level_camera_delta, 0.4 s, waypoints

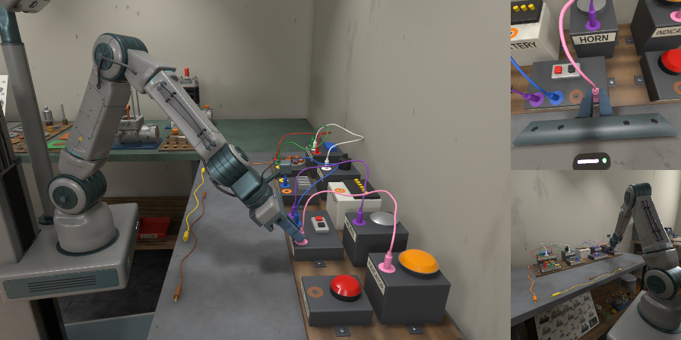R 94 427 681, 67 74 2, 4 0 -100, 10. Camera 495, 0 37 93, 100 0 0

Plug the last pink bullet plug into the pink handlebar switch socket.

R500498500500500501510
